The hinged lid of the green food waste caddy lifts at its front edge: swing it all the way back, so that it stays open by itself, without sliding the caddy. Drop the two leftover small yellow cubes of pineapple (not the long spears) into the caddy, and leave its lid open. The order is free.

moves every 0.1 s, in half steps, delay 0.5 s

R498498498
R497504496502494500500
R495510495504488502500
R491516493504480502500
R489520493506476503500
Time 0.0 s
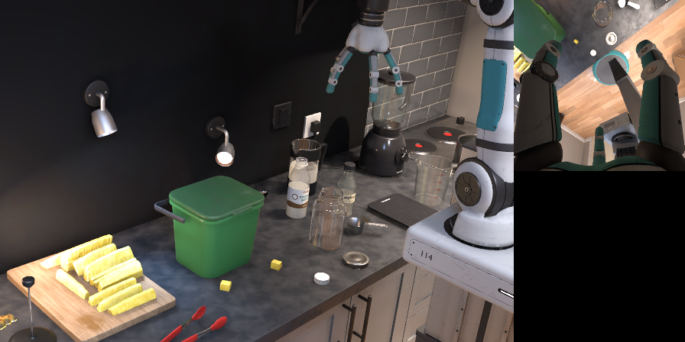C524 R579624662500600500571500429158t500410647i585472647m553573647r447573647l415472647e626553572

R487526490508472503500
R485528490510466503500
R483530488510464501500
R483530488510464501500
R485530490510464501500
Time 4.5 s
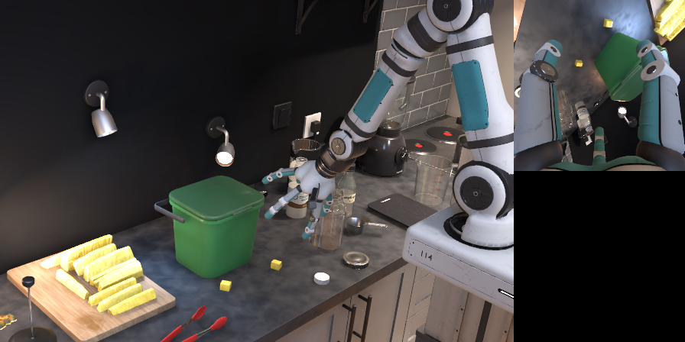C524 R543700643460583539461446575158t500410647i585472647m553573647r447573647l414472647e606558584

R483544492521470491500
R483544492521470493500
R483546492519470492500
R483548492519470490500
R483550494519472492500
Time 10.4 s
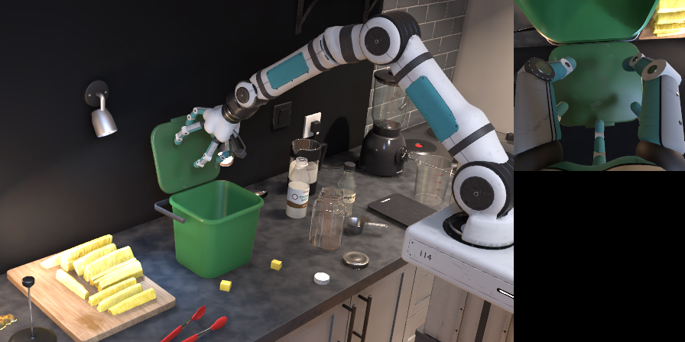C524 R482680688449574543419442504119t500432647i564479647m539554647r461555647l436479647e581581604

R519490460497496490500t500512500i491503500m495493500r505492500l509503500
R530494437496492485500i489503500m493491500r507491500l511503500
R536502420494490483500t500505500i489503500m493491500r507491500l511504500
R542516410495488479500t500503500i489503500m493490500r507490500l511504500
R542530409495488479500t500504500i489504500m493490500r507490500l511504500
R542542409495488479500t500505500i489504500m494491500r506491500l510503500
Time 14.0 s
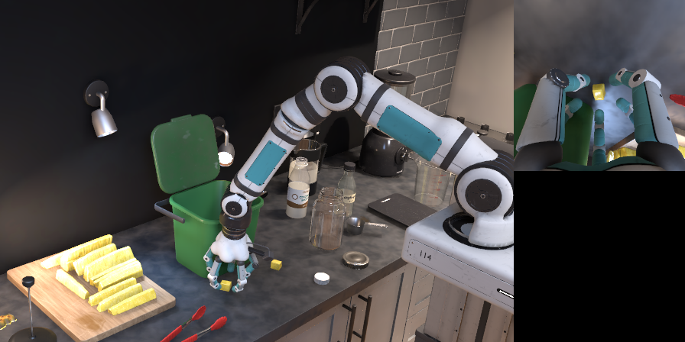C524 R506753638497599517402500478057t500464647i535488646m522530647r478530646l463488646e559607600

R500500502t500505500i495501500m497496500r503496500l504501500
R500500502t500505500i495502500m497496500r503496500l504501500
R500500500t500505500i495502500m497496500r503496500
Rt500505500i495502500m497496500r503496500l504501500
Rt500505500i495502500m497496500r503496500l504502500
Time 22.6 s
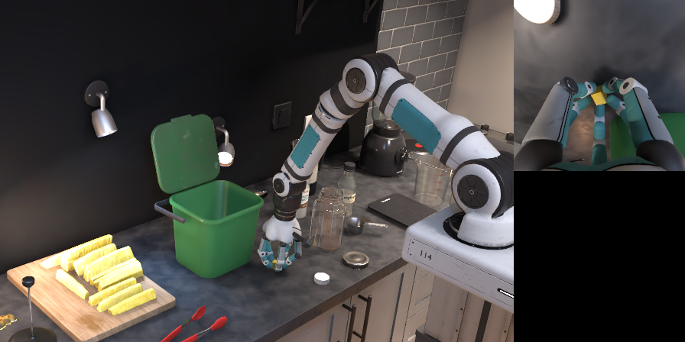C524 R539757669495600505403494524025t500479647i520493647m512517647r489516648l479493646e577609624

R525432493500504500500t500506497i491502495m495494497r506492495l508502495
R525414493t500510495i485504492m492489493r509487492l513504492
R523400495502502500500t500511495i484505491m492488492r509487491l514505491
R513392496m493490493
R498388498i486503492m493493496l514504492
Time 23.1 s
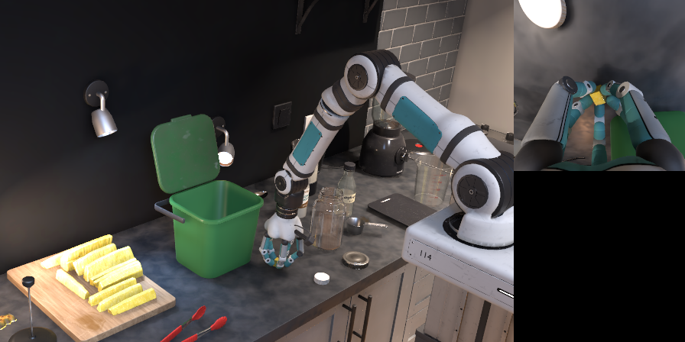C524 R541754669495600505403494524026t500477647i516495647m512517646r488516647l483495647e578606624

R478390501500498500500
R461396505500496500500r508487492
R442406509500492500500
R426420513500490500500i485502492m492494495
R411438515500490500500
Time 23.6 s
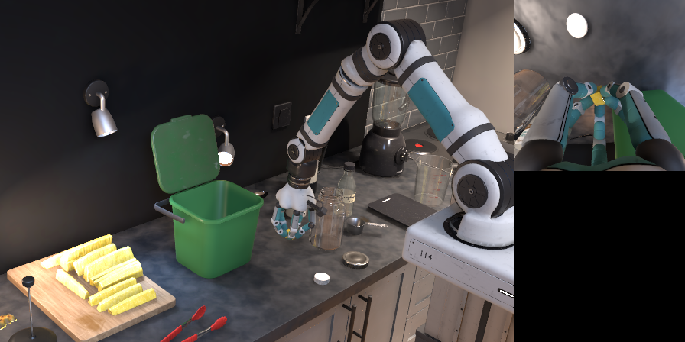C524 R546729668495600507404493526020t500480646i514497646m510512644r490515646l484495646e587587616

R401460518502488502500
R397486519502488502500
R399514519500490502500
R409540515500492502500
R428558511502494502500
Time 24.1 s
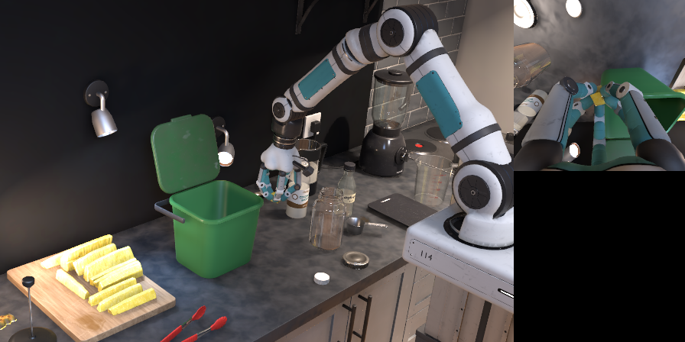C524 R531704671494600507402493520020t500480646i514496646m510512645r490515646l484495646e589578608

R451560508502494502500
R471550504i485501491m492495495
R486532502
R494514499
R500502498
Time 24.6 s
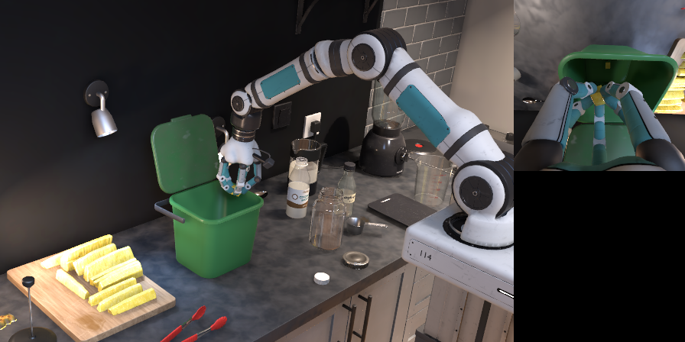C524 R505707676493600506401493511020t500480646i514496646m510512645r489515646l484495646e577592611

hold
R502498498502500500500m492496496r509486492l513503493
hold
hold
R502494498t500505498i492500496m496498498r505493496l507502497
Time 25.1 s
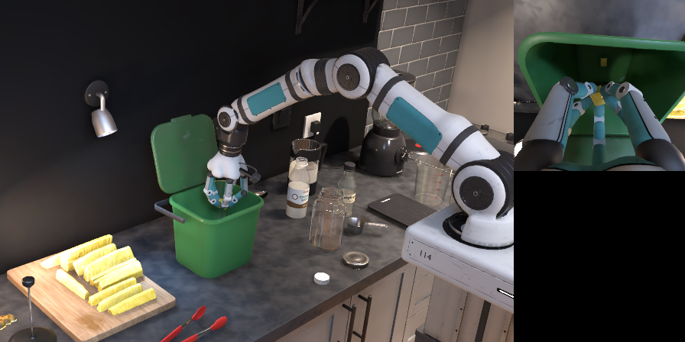C524 R499717677492600506401492509020t500480646i514496646m510513645r489514646l484495646e570604614

R502490498t500501500i500500501m501500500r501500500l500501500
R502488498t500499500i501500500r500501500l500500499
R502484498m501501500l500500499
R500474498t500499499i500499499r500500499l500500499
R500460498t500499499i501499499m500501499r499501499l499500499
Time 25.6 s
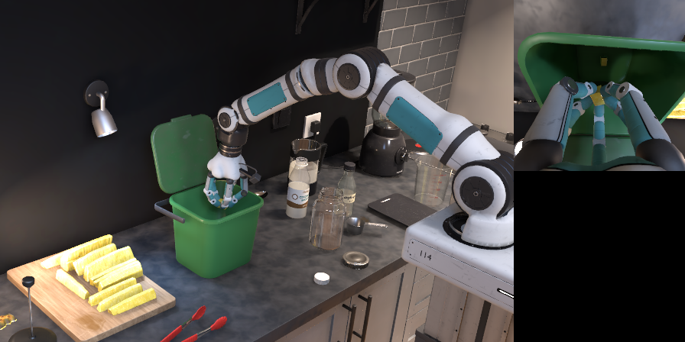C524 R499717677492599507401492509020t500480646i514496646m509513645r489514647l484495646e570603614

R502444496t500495500i505498500m503505500r497504499l495498500
R505430495t500491500i514495500m505509501r493509499l489496500
R507420495t500489500i516494500m508511501r493510500l487495500
R509416493t500488501i515494501m508512502r493510501l487496501
R509422491t500488501i513495501m508512501r493510501l488496501
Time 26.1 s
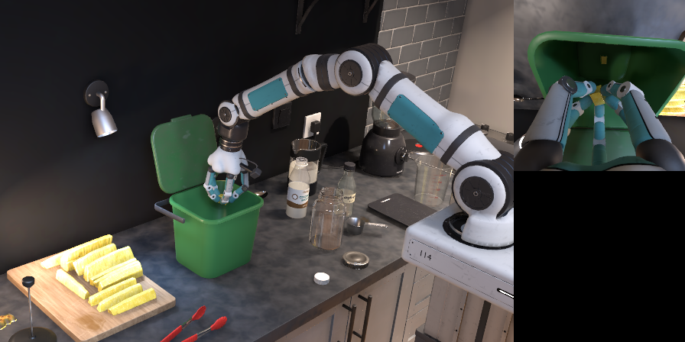C524 R499712677492599507401492509024t500478646i516496646m511514645r488516647l482494646e571601613

R509434489t500488501i512496501m508511501r493510501l489496501
R509452491t500491500i510497500m506509500r494508500l491497500
R507466493t500496500
R505480495m502503500
hold
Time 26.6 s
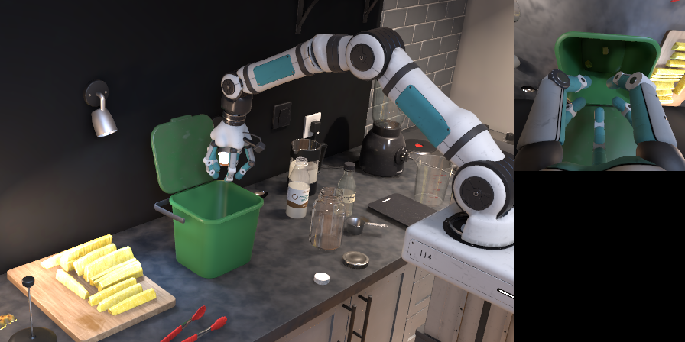C524 R500692676492599507401491509051t500464646i531490646m519526646r480527646l468490646e575592610

hold
hold
hold
hold
hold
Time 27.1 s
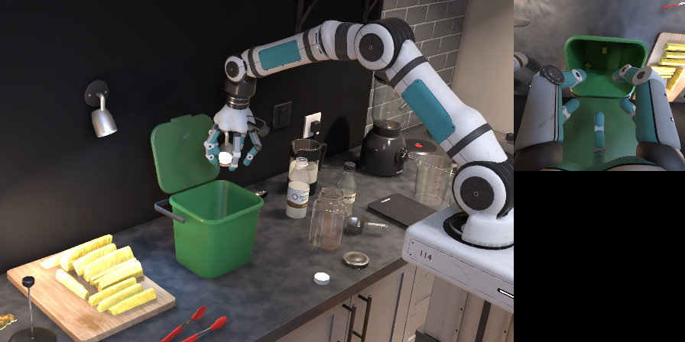C524 R502683674492599507401492509074t500455647i543486647m526536646r474536647l458486647e579585607

hold
hold
hold
hold
hold
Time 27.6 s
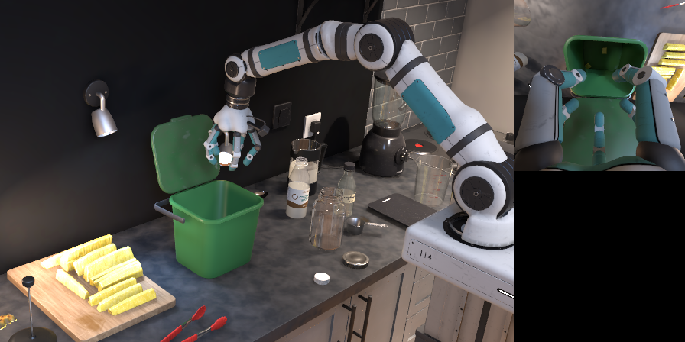C524 R502683674492599507401492509074t500455647i543486647m526536647r474536647l458486647e579586607

hold
hold
hold
hold
hold
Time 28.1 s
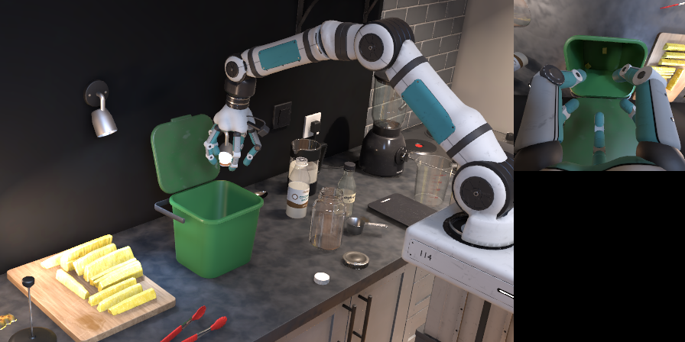C524 R502683674492599507401492509074t500455647i543486647m526536647r474536647l458486647e579586607

done
